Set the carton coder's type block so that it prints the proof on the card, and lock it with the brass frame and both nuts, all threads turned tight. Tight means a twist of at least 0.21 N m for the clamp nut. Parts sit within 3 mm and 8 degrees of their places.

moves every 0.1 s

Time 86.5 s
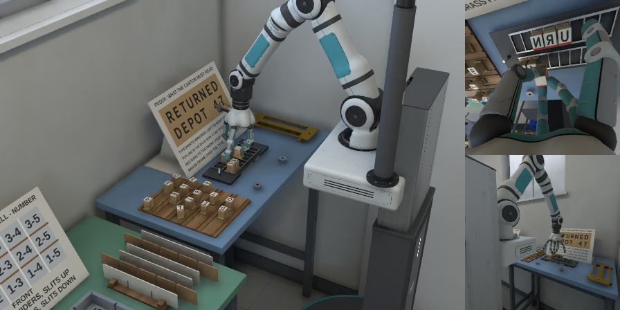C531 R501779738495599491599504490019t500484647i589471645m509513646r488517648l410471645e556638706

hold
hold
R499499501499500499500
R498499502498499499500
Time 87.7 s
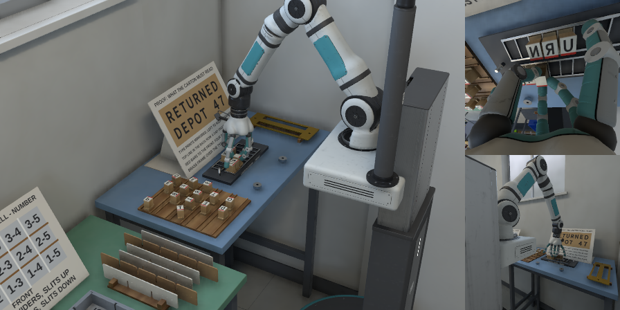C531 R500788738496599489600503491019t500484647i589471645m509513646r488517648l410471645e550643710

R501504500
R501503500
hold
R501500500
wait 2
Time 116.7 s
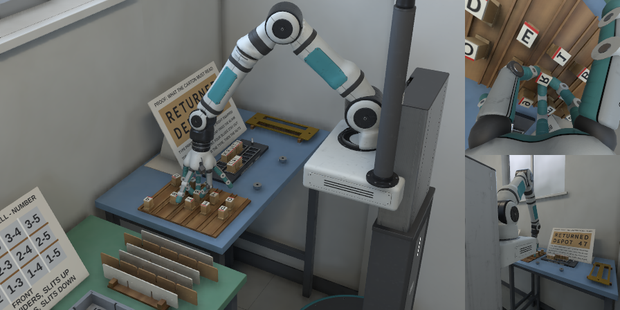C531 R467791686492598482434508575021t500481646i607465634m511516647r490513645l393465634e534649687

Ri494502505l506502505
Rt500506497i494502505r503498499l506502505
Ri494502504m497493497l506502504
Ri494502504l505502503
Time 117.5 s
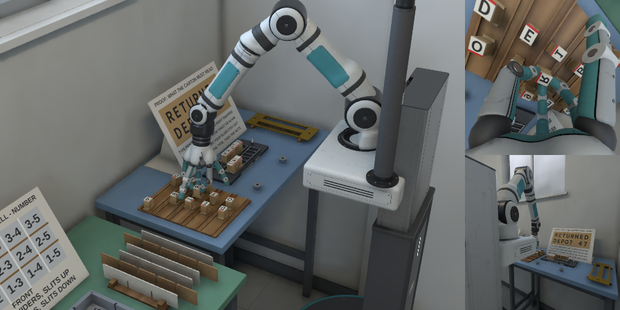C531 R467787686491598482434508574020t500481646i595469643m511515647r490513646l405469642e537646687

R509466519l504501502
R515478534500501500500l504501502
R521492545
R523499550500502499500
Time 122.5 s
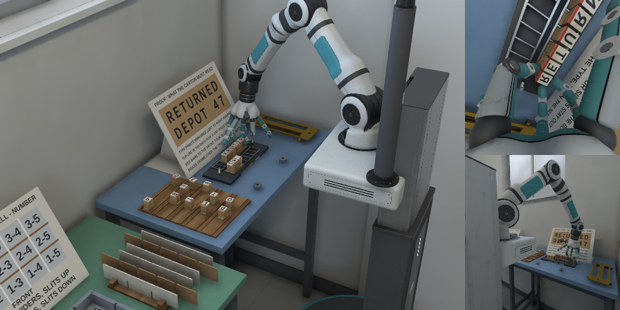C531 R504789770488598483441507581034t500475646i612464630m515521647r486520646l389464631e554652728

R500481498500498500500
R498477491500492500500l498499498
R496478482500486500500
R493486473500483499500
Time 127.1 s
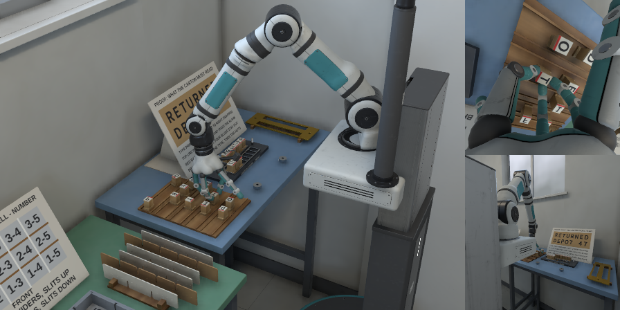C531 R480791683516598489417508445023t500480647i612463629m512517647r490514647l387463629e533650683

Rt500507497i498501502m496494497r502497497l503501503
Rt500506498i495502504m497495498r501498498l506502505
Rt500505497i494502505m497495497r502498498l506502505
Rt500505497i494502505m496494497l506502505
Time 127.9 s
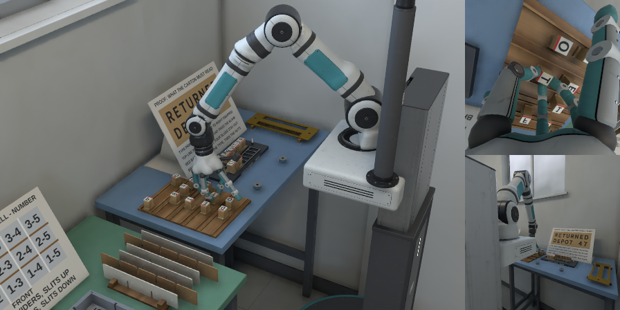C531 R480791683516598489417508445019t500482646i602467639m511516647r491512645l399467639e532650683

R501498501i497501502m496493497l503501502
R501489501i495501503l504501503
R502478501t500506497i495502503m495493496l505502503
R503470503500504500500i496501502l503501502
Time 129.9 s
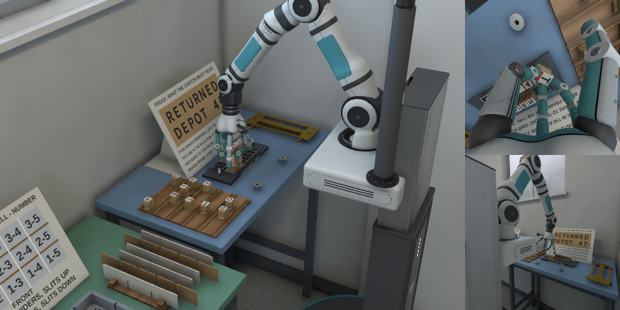C531 R495778720500598480408508538019t500483646i588471645m511516647r491513646l407470644e553638701

R512499525501518500500
R511499525500518500500
R511499525500518500500
R511500525500518500500
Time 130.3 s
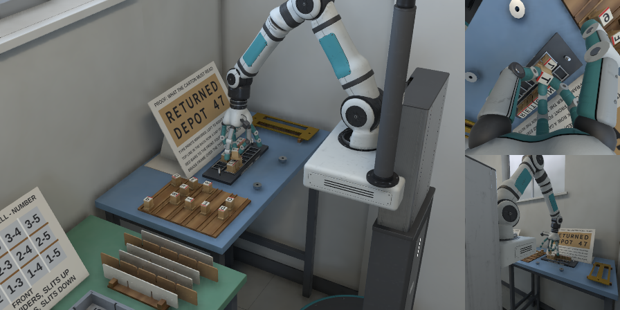C531 R499777733494598481424508564019t500483646i588471645m511516647r491513646l407470644e556638706

R511501524501517500500m494491495l502500500
R510504522501514500500
R509506518500510500500l502501501
R506504511500505500500m494491494l502501501
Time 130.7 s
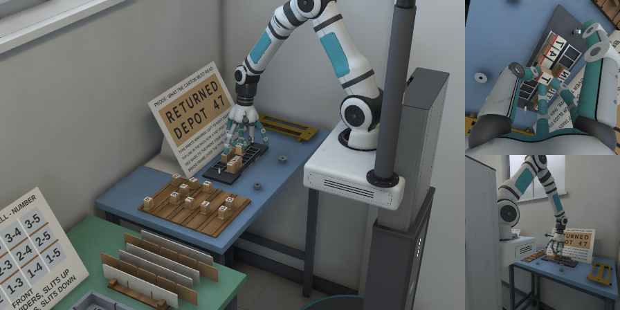C531 R503779742491598483439508579019t500483646i588471645m511517647r491513646l409470644e558639710

hold
hold
hold
hold
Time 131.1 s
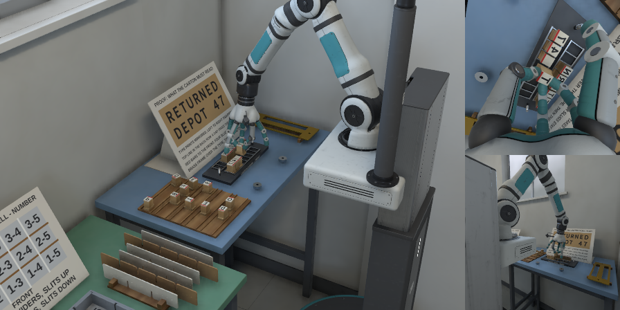C531 R504780743491598483440508580019t500483646i588471645m511517647r491513646l411471645e558639711

R502504500501499501500
R502509500502498501500
R502513500
R501514500
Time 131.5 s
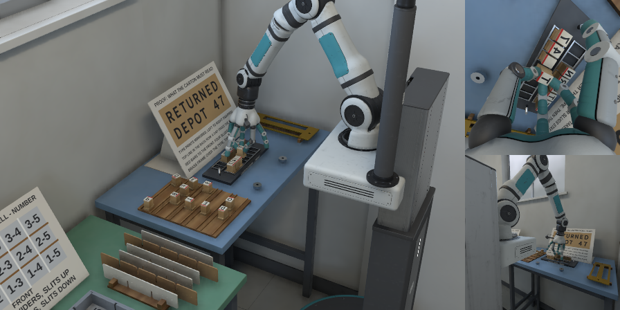C531 R504783743490598485439506579019t500483646i589471645m511517647r491513646l411471645e556640712

R501513500
R502509500
R502507500
R501506500500500501500
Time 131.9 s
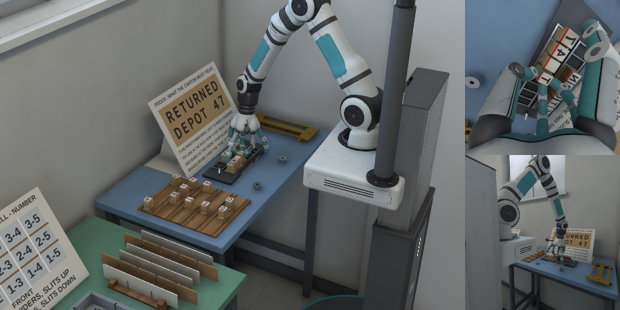C531 R504788743490598485439506579019t500483646i588471645m511517647r491513646l411471645e554643714

R500504500
R501503500
hold
hold
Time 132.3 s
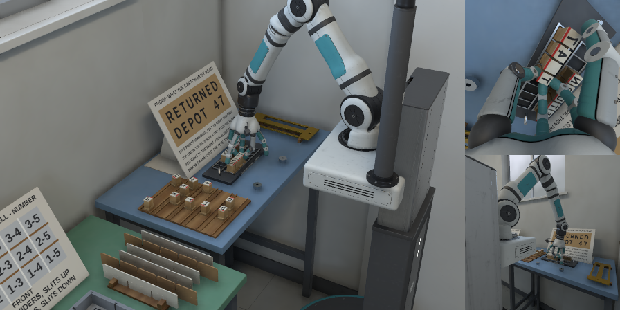C531 R504790743489598485439506579019t500483646i588471645m511517647r491513645l411471645e553644715

hold
Rt500505498m495493496r501499500
Rt500502499m498498499r501500500
Rt500499500m500501500r500501500
Rr500501500
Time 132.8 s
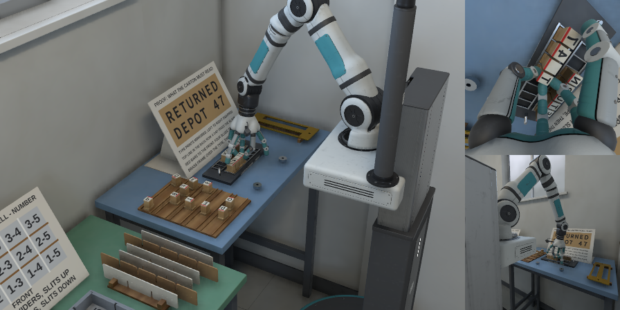C531 R504790743489598485439506579021t500482647i588471645m511518647r491513646l411471645e553644715

Rt500499500m501500500r499501500
Rt500499500m501500500r499501500
Rt500496500i503499499m502502500r497504500l497499499
Rt500494500i510497495m504504499r496506500l490497495
Ri513496493m503503500l487496492
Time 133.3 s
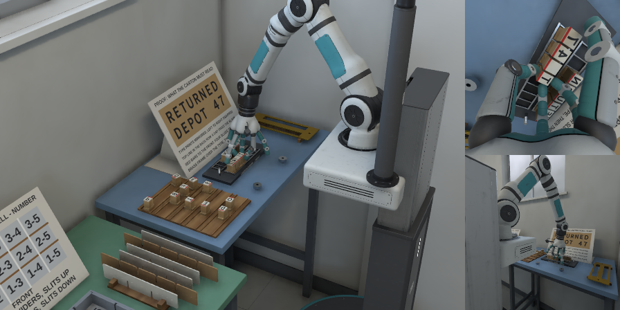C531 R504790743489598485439506579028t500478647i592470643m513520647r489516646l407470644e553644715

Ri513496492m501501500r497504501l487496492
Ri512496492l488496491
Ri510497492l490497492
R501498500i508498493l495498496
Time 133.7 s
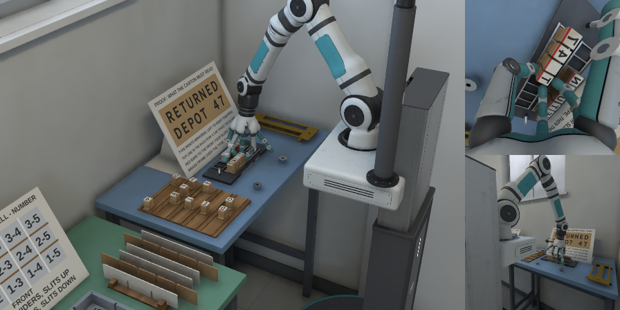C531 R504790743489598485439506579034t500475647i608465633m515521647r486520646l392465634e553644715

R501491500l498499498
R501482498500498500500l496499496
R500477492500490500500l497499497
R498479483499482500500l497499497
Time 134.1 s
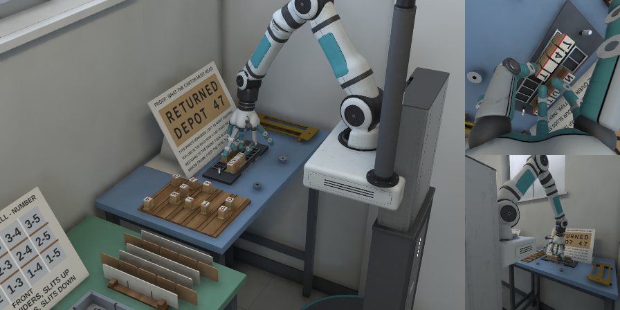C531 R504782741491598484431505572034t500475647i612464629m514521647r486520646l389464630e556640711

R495487471499476499500
R493495460500472499500
R492499453500469500500
R492499451499469500500
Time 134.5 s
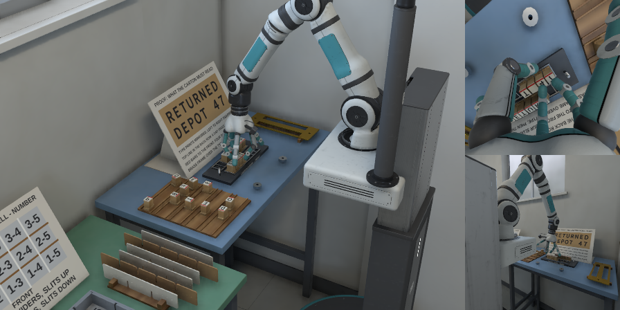C531 R501781726498598482410506542034t500475647i612464629m514521647r486520646l388464629e554638703

R493499451499469499500
R493499452499468500500
R493499452499468500500
R493499451499469500500
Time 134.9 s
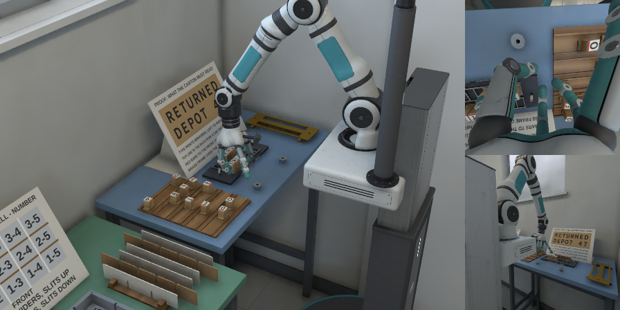C531 R498780704508598483400507495034t500475647i612464629m514521647r486520646l388464629e550637694

R492499451500469500500
R493500453500469500500
R494504458499472500500
R495508464499476500500
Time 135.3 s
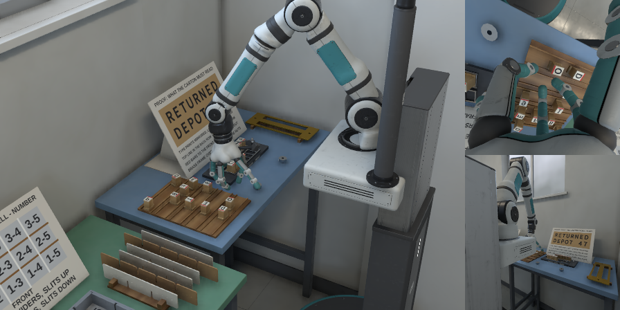C531 R494782682516598489415508448034t500475647i612464629m514521647r486520646l388464629e546638683

R497510473499483500500
R498510481500490500500
R499506491500495500500
R501502497
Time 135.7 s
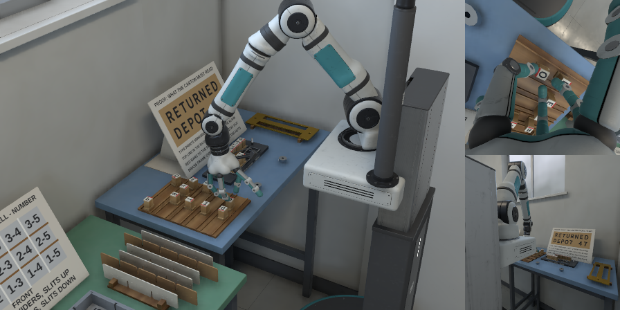C531 R493786675518598492423509436034t500475647i612464629m514521647r486520646l388464629e542641679

hold
hold
R501503501
R500507501499501501500
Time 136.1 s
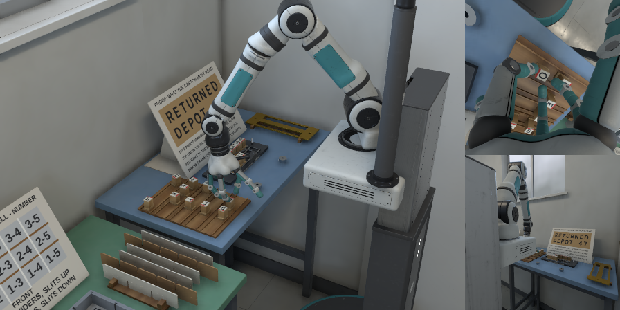C531 R493787675517598491423508436034t500475647i612464629m514521647r486520646l388464629e541642679

R500510501
R501511501
R501508501
R501504500
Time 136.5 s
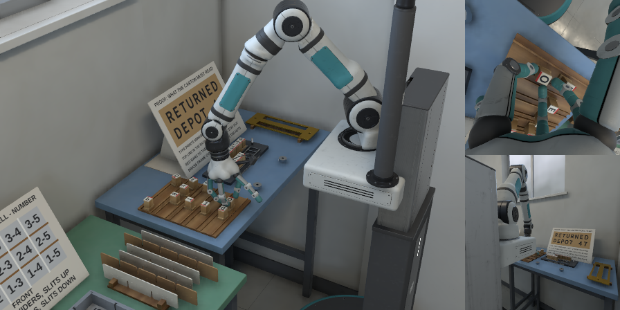C531 R493791675517598491423507437034t500475647i612464629m514521647r486520646l388464629e538644679

hold
hold
Rt500502500i501500500m499498500r501499500
Rt500505500m497495500r503496500
Rt500505500
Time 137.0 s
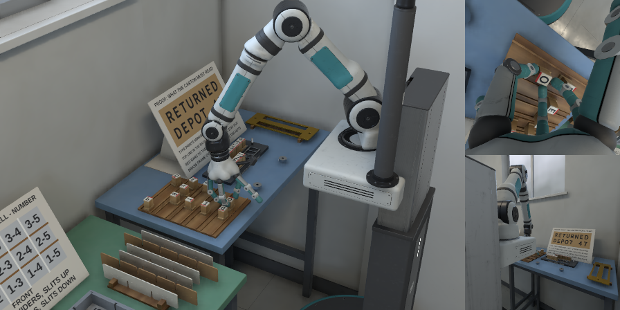C531 R493791675517598491423507437031t500477647i614463629m514519647r487519647l388464629e538644679

Rt500505500m497495500r503496500
Rt500505500m497495500r503496500
Rt500501500m499499500r503496500
Rt500500499r503495500
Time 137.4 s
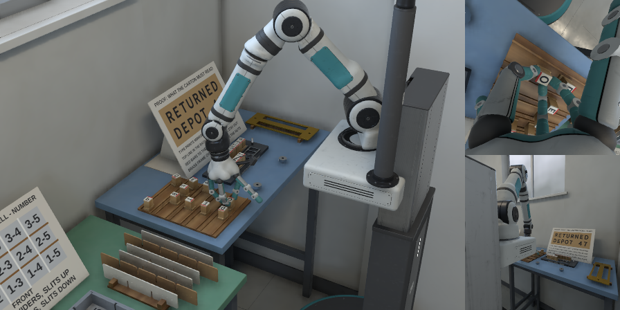C531 R493791675517598491423507437022t500481647i613464629m512516648r489515647l388464629e538644679

Rt500504498m497496498r501498499
Rt500508496i497500502m495493496r502497497l504501504
Rt500508497i494501505r501499498l506502505
Ri494502505r502499498l506502505
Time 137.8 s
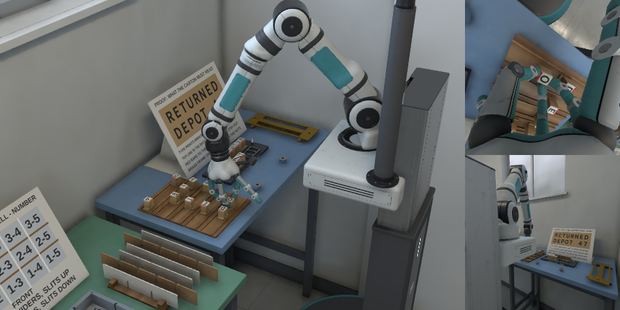C531 R493791675517598491423507437020t500482646i610464632m511516648r490513646l390464632e538644679

Ri494502505l506502505
Ri494502505m497492497l506502505
Ri494502505m497492496l506502504
Ri494502504l506502504
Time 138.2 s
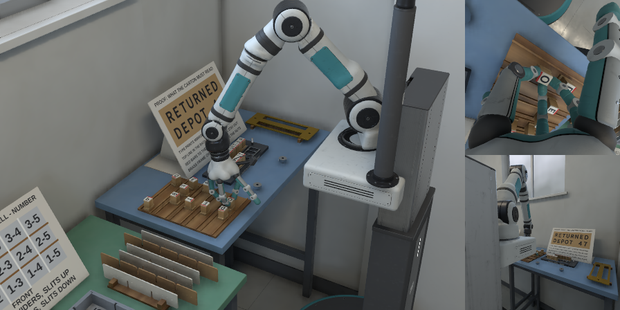C531 R493791675517598491423507437020t500482647i604466637m511516648r490513646l396466637e538644679

Ri496501503m496491496l505502503
R501498501l506502504
R502489501i497501502l506502503
R502478501i499500500
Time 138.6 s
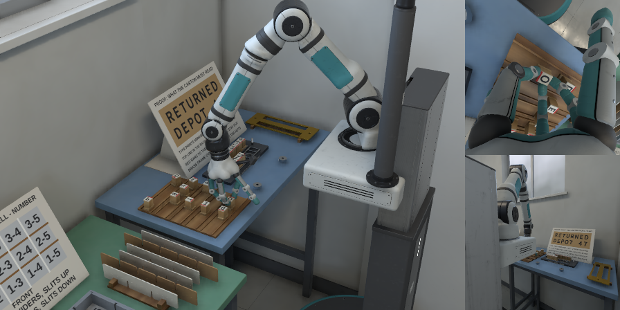C531 R493789675517598491423507437020t500482647i599468640m511516648r491513645l404469642e539643679

R502471503500504500500
R503469508500508500500i499500500m496491495l501500501
R504478516500513500500i497501502r502500500
R506489524500516500500i496502502
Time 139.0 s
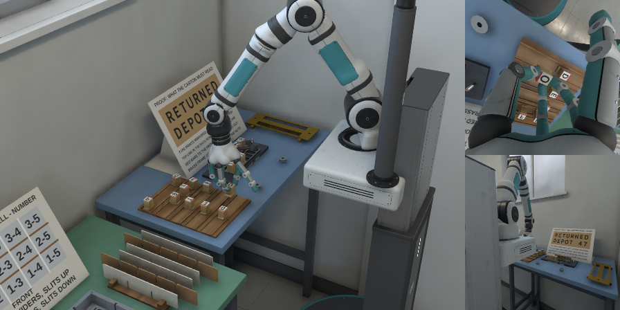C531 R493779678515598489418507443020t500482647i598468641m511516648r491513645l407470643e548637681

R507496528500517499500t500507497i496502502l502501501
R507498528500518499500m495491495
R506499528500518500500i497501501
R507499528500518500500
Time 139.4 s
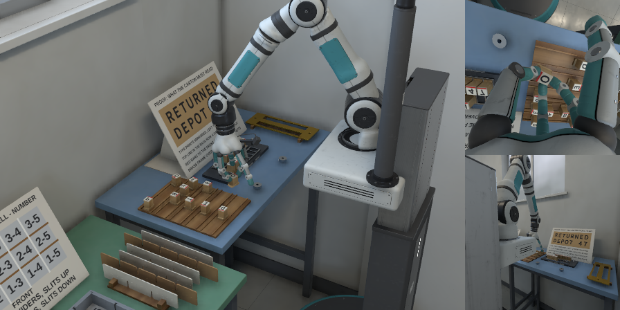C531 R496777691512598485405507470020t500482647i593470643m512516648r491513646l409471644e550636687

R507499529501518500500
R507500529501517500500
R507500528500517500500
R507499528500518500500
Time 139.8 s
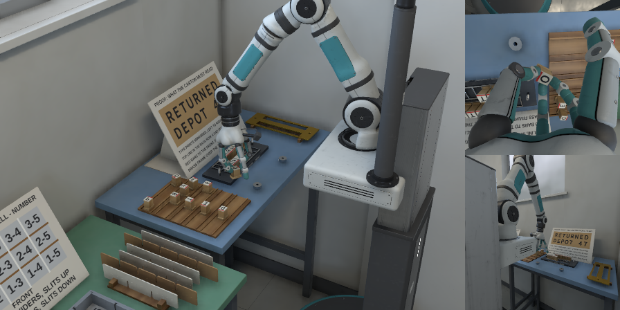C531 R498777702509598483401508493020t500482647i591471644m512516648r491513646l409471644e552636693

R507499528500518500500
R508499528500518500500
R508500528501517500500
R507499528501517500500
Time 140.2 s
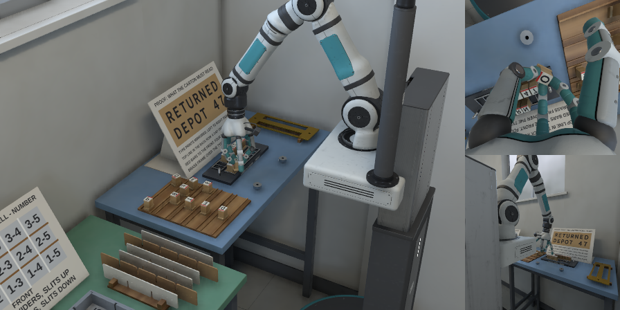C531 R500777714504598480402508521020t500482647i591471644m512516648r491513646l409471644e555636698

R507499529500518500500
R507499529500518500500
R507500528501518500500
R506499528501518500500
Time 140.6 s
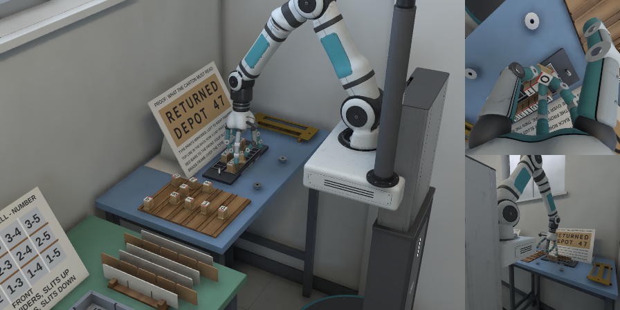C531 R503778728498598481413508549020t500482647i591471644m512516648r491513646l409471644e557637703

R507499528500517500500
R507499528500517500500
R507500528500518500500i499500501m495490495r501500500l501500500
R507502527500517500500
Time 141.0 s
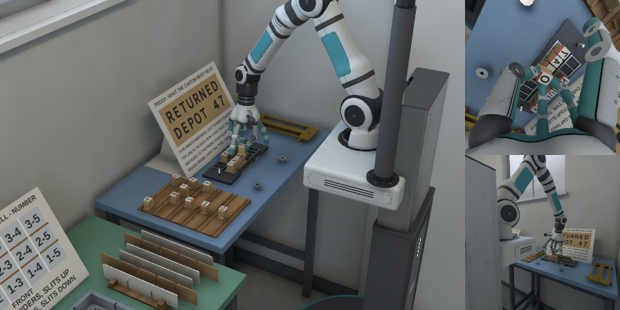C531 R505778740493598481429508570020t500482647i591471644m512516648r491513646l409471644e559638709

R506505523501513500500t501508496l501500501
R505506519501509500500t500506497r500501500
R503504511i501500499m495491495l499499499
R501501504500502500500i503499498l497499498
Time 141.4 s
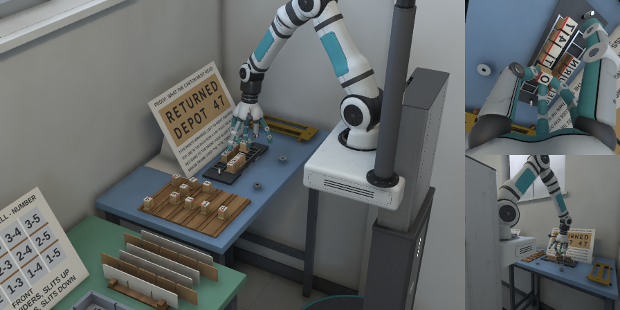C531 R507780748491598483440508580020t500482647i590471645m511516648r490514646l410471645e559640713

R501499500i504499498
Rl497499498
hold
hold
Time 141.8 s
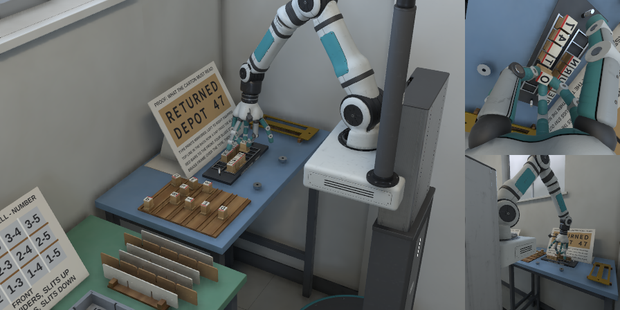C531 R507780748490598483441508580020t500482647i594469642m511516648r490514646l406469642e559640713

R501503500501498501500
R501508500502497501500
R501512500
R500514500
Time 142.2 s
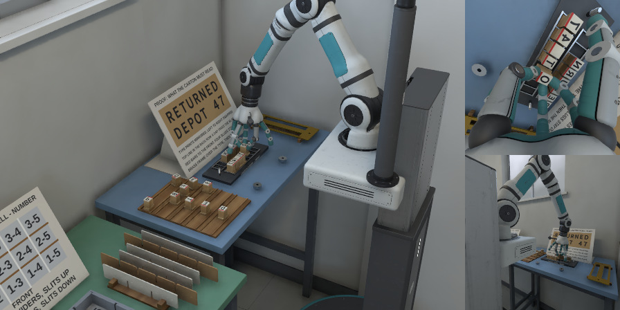C531 R507784748490598484439506579020t500482647i594469642m511516648r490514646l406469642e557641714

R501512500
R501509500
R501507500
R501506500
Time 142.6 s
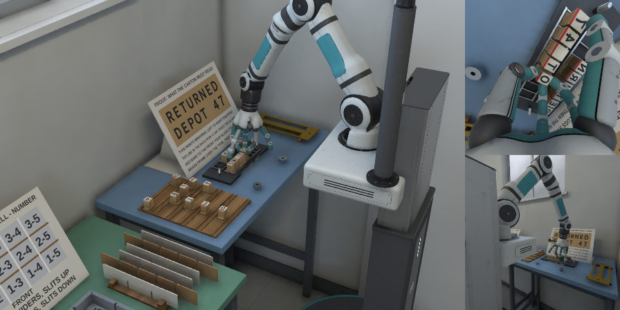C531 R507788748490598484439506579020t500482647i594469642m511516648r490514646l406469642e555643717

R501505499
R501503499
R501501500
hold
